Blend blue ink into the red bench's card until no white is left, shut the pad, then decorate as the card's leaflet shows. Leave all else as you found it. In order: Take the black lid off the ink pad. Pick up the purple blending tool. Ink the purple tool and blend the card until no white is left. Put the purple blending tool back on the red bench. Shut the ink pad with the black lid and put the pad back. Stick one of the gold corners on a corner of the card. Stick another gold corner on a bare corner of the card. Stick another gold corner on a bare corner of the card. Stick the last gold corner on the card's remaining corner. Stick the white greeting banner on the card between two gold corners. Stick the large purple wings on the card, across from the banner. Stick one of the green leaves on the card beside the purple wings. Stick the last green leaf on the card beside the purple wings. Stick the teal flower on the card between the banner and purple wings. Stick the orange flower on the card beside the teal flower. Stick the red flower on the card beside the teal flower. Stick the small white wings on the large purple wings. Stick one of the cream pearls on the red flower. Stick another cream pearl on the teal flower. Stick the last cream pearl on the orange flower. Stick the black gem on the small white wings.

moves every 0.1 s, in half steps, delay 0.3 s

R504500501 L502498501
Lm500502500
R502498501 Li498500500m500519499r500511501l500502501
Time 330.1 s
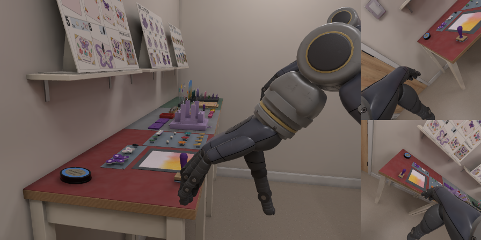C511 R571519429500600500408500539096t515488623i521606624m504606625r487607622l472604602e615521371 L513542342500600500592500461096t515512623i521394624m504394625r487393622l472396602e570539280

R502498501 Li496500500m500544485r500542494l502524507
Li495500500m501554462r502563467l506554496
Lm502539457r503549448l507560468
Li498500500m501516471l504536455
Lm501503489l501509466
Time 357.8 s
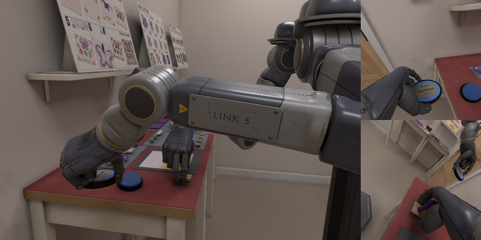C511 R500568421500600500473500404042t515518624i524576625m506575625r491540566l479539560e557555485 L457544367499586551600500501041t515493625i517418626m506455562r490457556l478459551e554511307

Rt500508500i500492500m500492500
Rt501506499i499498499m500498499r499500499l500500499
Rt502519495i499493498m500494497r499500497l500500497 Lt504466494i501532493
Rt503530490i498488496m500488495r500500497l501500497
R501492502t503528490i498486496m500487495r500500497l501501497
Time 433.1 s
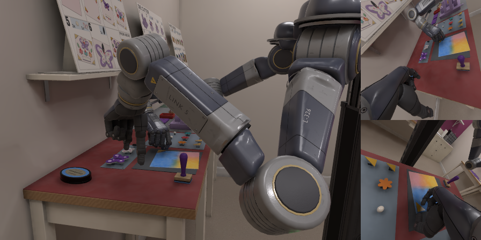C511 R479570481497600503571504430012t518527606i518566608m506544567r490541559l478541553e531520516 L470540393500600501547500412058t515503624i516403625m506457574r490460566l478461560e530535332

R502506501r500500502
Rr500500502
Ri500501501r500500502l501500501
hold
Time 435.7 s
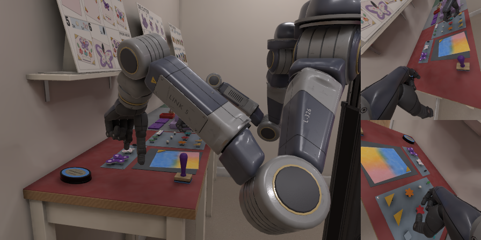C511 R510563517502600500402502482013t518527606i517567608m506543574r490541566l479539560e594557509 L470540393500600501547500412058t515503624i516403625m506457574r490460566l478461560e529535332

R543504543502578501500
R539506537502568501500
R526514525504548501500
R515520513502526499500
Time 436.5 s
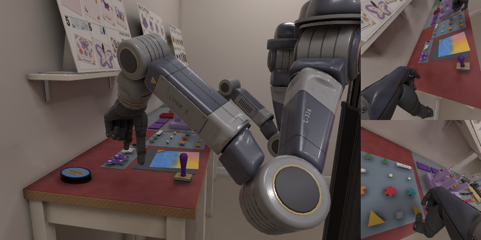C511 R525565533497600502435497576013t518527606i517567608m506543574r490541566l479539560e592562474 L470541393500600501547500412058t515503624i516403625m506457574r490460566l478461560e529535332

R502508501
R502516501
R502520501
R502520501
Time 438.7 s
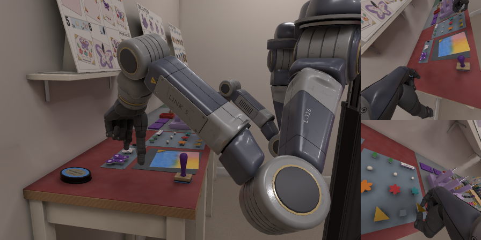C511 R525565529498600503428496569006t518531606i518561608m506543568r490541561l479540555e591562471 L470541393500600501547500412058t515503624i516403625m506457574r490460566l478461560e529535332

R482502407498418499500m500501498r500501498l500501499
R482502409498418499500
R482502409498420499500
R482502409498420499500m500501499r499501499l500501499
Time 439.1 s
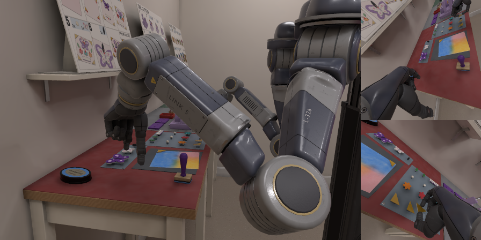C511 R521564510497600502402496520006t517531607i518561608m506543565r490541558l479540553e591561465 L470541392500600501547500412058t515503624i516403625m506457574r490460566l478461560e529535332

R483504413498424499500e502502603
R485508424498432499500e496496603
R490514445498452499500e494494569
R497520470498474499500
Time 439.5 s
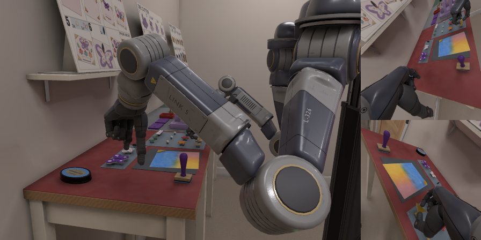C511 R516564490497600499408497460006t517531607i518561608m506545563r490542556l478541552e593562478 L470541393500600501547500412058t515503624i516403625m506457574r490460566l478461560e529535332

R500520487498490501500
R501510498499498502500
hold
R502500501500500500500
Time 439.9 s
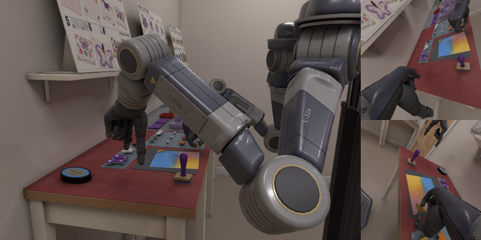C511 R514567478498600498429497429007t517531607i518561608m506545563r490543556l478542551e592561492 L470541393500600501547500412058t515503624i516403625m506457574r490460566l478461560e529535332

hold
hold
R499506502500496500500
R498514501500492500500
R498518501
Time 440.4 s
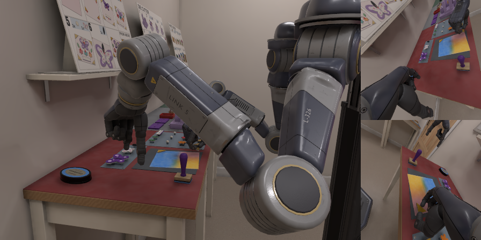C511 R514568477498600498430497428007t517531607i518561608m506545563r490543556l478542551e592562490 L470541393500600501547500412058t515503624i516403625m506457574r490460566l478461560e529535332

R500518500500498500500
R502512501
R502504501
hold
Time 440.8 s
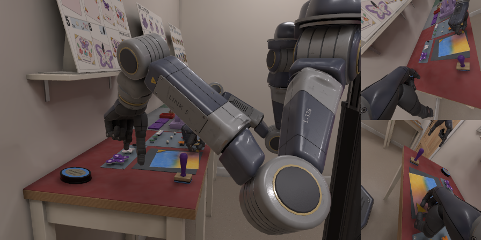C511 R513571477498600498433497426007t517531607i518561608m506545563r490543556l478542551e592562490 L470541393500600501547500412058t515503624i516403625m506457574r490460566l478461560e529535332

hold
R502500501t500502499i500497499
Rt499500500i500499500
R502496501t500498500i500502500
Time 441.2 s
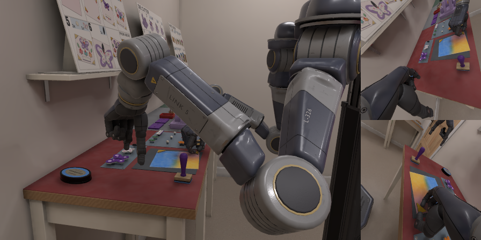C511 R513572477498600498433497426007t517531607i518561608m506545563r490543556l478542551e592562488 L470540393500600501547501412058t515503624i516403625m506457574r490460566l478461560e529535332

R501492502t500497500i500503500
R505488504503500497500t500496500i499506500m500499502r500499501l500499501
R508488507508500494500t500498500i499504500m500499505r501497503
R512492510514500488500m500500506r500498506l501498505
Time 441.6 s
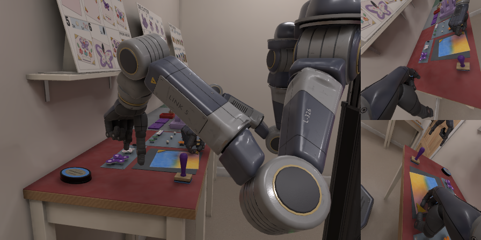C511 R513572477498600498433497426008t517530607i518562608m506545563r490543556l478542551e592562489 L470541393500600501547500412058t515503624i516403625m506457574r490460566l478461560e529535332

R513498512517500484500m500500506r500499504l501499504
R509504511514500488500m500500505r500500503
R506508506m500499505r500500502l500500502
R506508502r500500502
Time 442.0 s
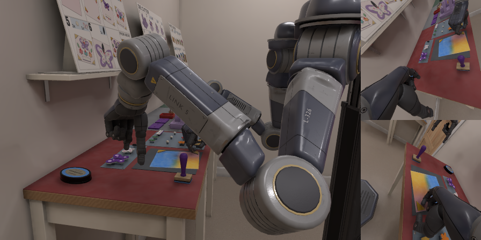C511 R515570479505600506433507426013t517527607i517566608m506544568r490540560l478540554e590560497 L470540393500600501547501412058t515503624i516403625m506457574r490460566l478461560e529535332

R504506499r500500502l500500502
R502506501r500500502
Rr500500502l501500502
Rr500500502
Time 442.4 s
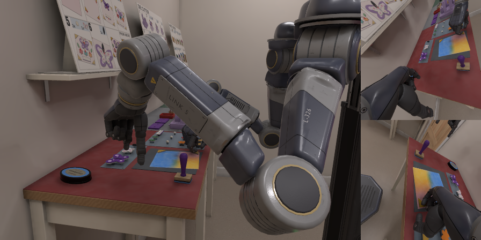C511 R516571480509599510433513427012t517527607i517566607m506543574r490540563l478539557e589560500 L470540393500600501547500412058t515503624i516403625m506457574r490460566l478461560e529535332

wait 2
Ri500502502 Lt500501500i499499500
Lt500504500i500496500
Lt500507499i500493499
Ri499502502 Lt500507499i500494499
Lt500505499i500496499
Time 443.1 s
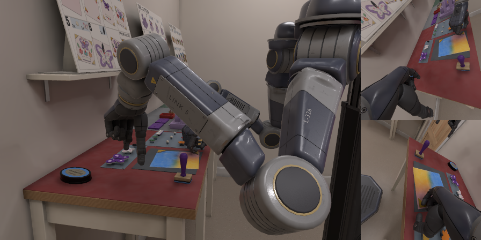C511 R515571480508599510434513426012t517528607i518565607m506543574r490540566l479539559e589560500 L470541393500600501547501412060t515504624i515402625m506457574r490460566l478461560e529535332

Ri499503503
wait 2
R501490502 L508500515t500496501i500509502
R500476506 L517500534t500488501i500517500
R490460524500504500500i500501500 L531500564t500487501i500515497
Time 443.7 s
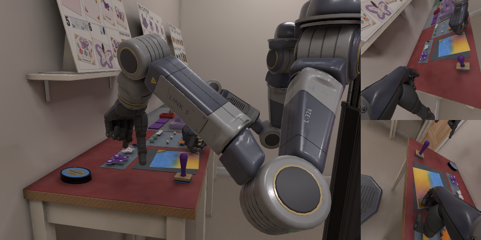C511 R516571480508599510434513426012t517528607i517566607m506543574r490540566l479539559e589560500 L470540393500600501547501412072t515512623i515394624m506457574r490460566l478461560e529535332

R477452549498510501500i500499499 L542500588t500489498i500512489e478504525
R462460576497514503500i500498498 L551500606500502500500t500490493i501512484e469502532
R452474596496518505500 L555500615t501487485i501511487e460500542
R448482603496522505500i500499499 L556500619502502501500t501489485i501510494e455500551
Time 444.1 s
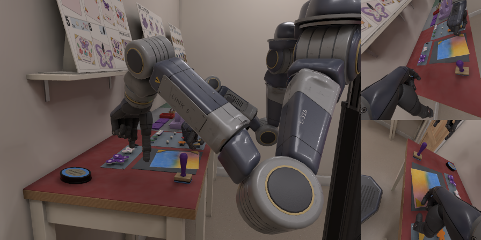C511 R515566482509599510433513427013t517528607i517568610m506543574r490540566l479539559e586558506 L473541400500600501547500412053t515501624i515411624m506457574r490460566l478461560e528536334

R447482605496522505500 L556500618t501489490i501509499e452496561
R447482605496520507500 L556502618t501489496i501505500e450492568
R449482606496520507500 L556502618504500501500t501491499i501505500e451488577
R449484604496522505500 L556502618t500498499
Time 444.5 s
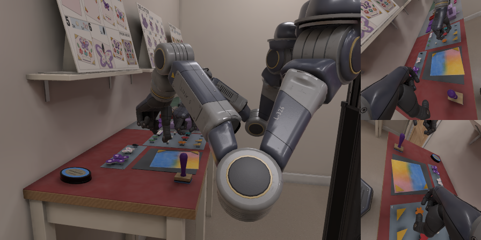C511 R504560502507600506423510437013t517527607i517567608m506543574r490540566l479539559e580551519 L484541424500600501546501411029t516486611i516426608m506457574r490460566l478461560e519536343

R448482601498522506500 L555502615502502501500i500502500
R454484590500518508500e477462535 L555502615501502502500t500499500
R462486576500516506500 L557502616t501497500
R475490555501512504500 L557500616504502501500t500500499i500501499
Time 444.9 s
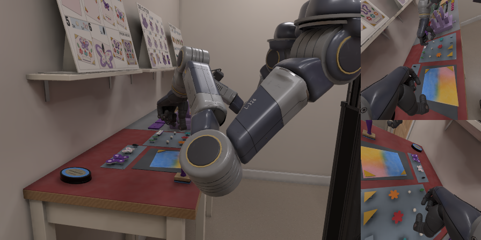C511 R492556525504600501414504449012t517528607i517567608m506543574r490540566l479539559e575544528 L496542450500600502545502411015t517475607i518433608m506457574r490460566l478461560e508533361

R484492533499508504500 L555504615t500498499i501504499m500500498r500499498l501499498e496474603
R492496514 L549530601t500498500i500499500m500500501r500499500l501500500e508486584
L540558581i500499501m500500501r500500501
R501498496 L523584547l500500501
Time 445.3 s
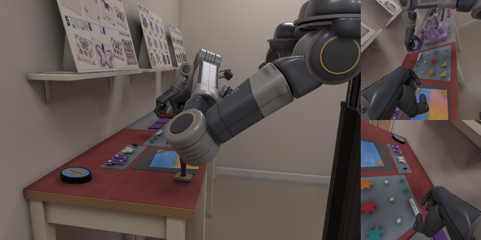C511 R483553542501600500408501460012t517528607i517567608m506543574r490540566l479539559e570536534 L508542477499600502544502410014t517474606i517434608m506457574r490460566l478461560e503529385

L508594515
L499578496
L498550493e510520480
L499524496502500501500
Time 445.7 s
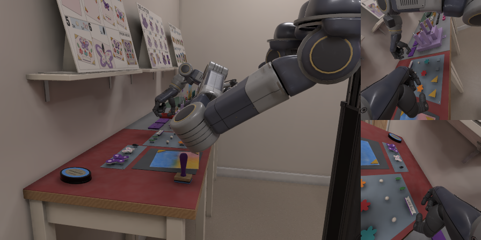C511 R482553544500600499408499461012t517528607i517567608m506543574r490540566l479539559e570536534 L517554495499600502544503410012t517472606i518434608m506457574r490460566l479461560e507529398

L501508498
hold
hold
hold
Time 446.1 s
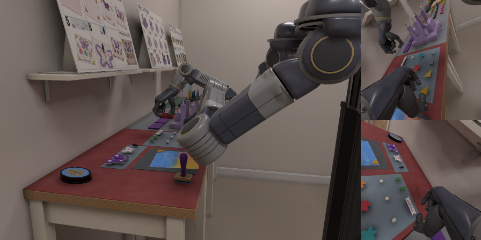C511 R482553544500600499408500461012t517528607i517567608m506543574r490540566l479539559e570536534 L516566495499600503544503410012t517472606i518434608m506457574r490460566l479461560e510534395

hold
hold
R501496496 L501498496
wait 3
L501508498
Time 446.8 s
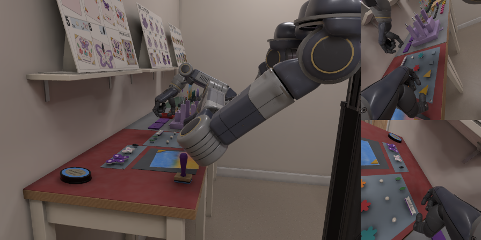C511 R482553544500600499408500461012t517528607i517567608m506543574r490540566l479539559e570536534 L516566495499600503544504410012t517472606i518434608m506457574r490460566l479461560e510535395

L501516498
L501520498499502502500
L501518496
L503512497
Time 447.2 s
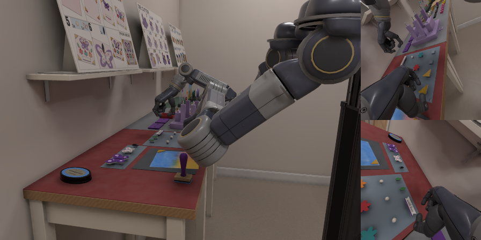C511 R482553544500600499408500461012t517528607i517567608m506543574r490540566l479539559e570536534 L516567495499600503544503410012t517472606i518434608m506457574r490460566l479461560e510535394

hold
hold
L501498498
Lt500496500i500505499
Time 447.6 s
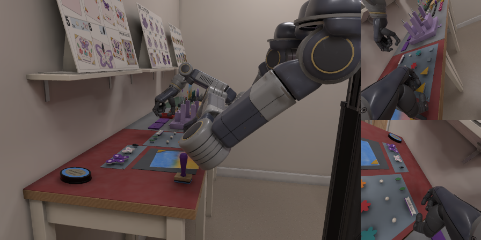C511 R482553544500600499408500461012t517528607i517567608m506543574r490540566l479539559e570536534 L516571494498600503543503410012t517472606i518434608m506457574r490460566l479461560e511536394

Lt500495500
Li500505500
Lt500499500i500504500
Lt500500499i500501499m500500499r500500499l500500499
Lt501499498i501503498m500500497r500500497l500500497
L502498499m500500497
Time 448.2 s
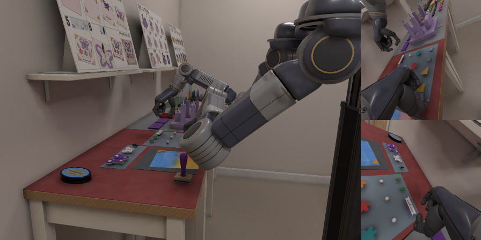C511 R482553544500600499408500461012t517528607i517567608m506543574r490540566l479539559e570536534 L516571494498600503543504410006t517469607i518438608m506457574r490460566l479461560e511536394

L503484497t501496499i501504499m500500497r500500497l501500497
L498470493500504500500t500496499m500500497r500500497
L477464472500524500500m500500497r500500497l501499498
L458468447500546500500t500496498i500505498m500500497r500500497l500499498
L441482427500560500500m500500497r500500497l500500498
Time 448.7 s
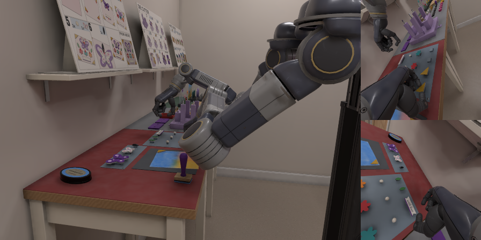C511 R482553544500600499408500461012t517528607i517567608m506543574r490540566l479539559e570536534 L516569494498600503543504410006t518469606i518439608m506457571r490460563l479461557e511536394

R501498496 L435494419501568498500t500496498m500500497l500500498
L431500418501572498500m500500497r500499498l500499498e474462429
L431500418500574500500e473458450
L428500415500576500500m500499498r500499498l500499499
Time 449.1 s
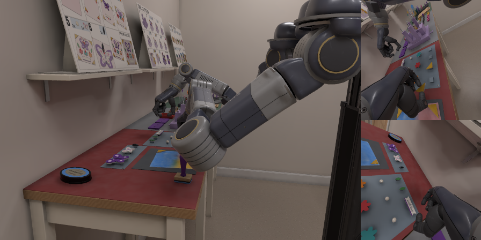C511 R482553544500600499408499461012t517528607i517567608m506543574r490540566l479539559e570536534 L508564485499600503515503401006t518468607i518439608m506456567r490460559l479460554e506533382

L425500410501582498500
L426502408499582498500
L431504416498576499500r499498499l500499499
L447508434500560500500e477454528
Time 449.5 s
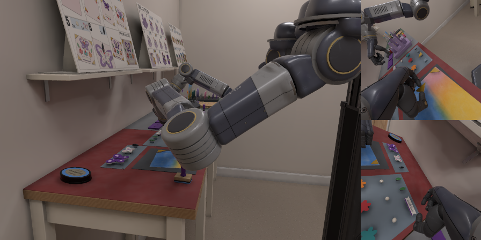C511 R482553544500600499408500461012t517528607i517567608m506543574r490540566l479539559e570536534 L493564467500600503461503408006t518468607i518439608m506456564r490459557l478459552e501526370

L471516460500536500500e485470523
L487520481498516499500e494488519
L498512493498506499500
hold
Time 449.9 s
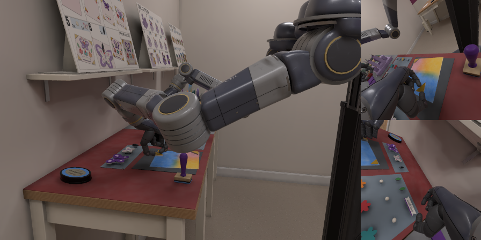C511 R482553544500600499408500461012t517528607i517567608m506543574r490540566l479539559e570536534 L478565450502600503419504442006t518468607i518439608m506455563r490457556l478458551e497518374

hold
L502508499
L502518501500502500500
L502522501
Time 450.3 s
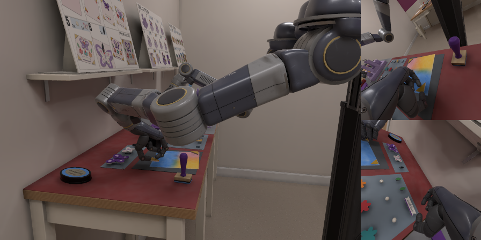C511 R482553544500600499408500461012t517528607i517567608m506543574r490540566l479539559e570536534 L476568448503600502415504448006t517468607i518439608m506455563r490457556l478458551e496516376

L501518498
L501510496
hold
hold
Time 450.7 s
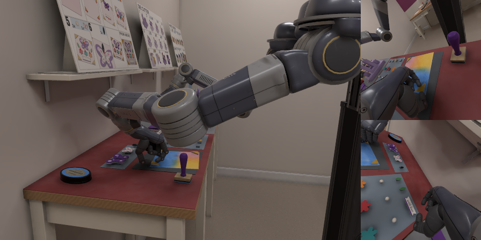C511 R482553544500600499408500461012t517528607i517567608m506543574r490540566l479539559e570536534 L477572448503600502414504449006t517468607i518439608m506455563r490457556l478458551e497517377

hold
hold
Lt500498499i501503499
L501498498t499500500i500501500
L501494498t500502500i500498500
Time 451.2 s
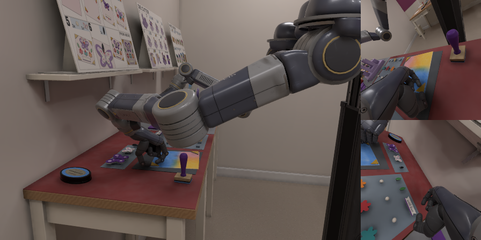C511 R482553544500600499408500461012t517528607i517567608m506543574r490540566l479539559e570536534 L476572448503600502414504449006t518468607i518439608m506455563r490457556l478458551e497518377

L501490498499500502500t500503500i499497500
L499486496498500506500t500504500i499494500m500500502r500501501l500501501
L495486494495500509500m500501506r500501502l500500503
L492492491491500516500r500502506l500501504
